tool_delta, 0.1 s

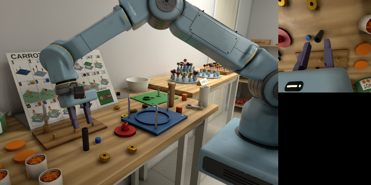R -172 239 494, 26 94 -21, -66 1 -75, 33. Camera 328, 0 28 96, 100 -2 0

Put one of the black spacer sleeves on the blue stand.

R497494526500501500500
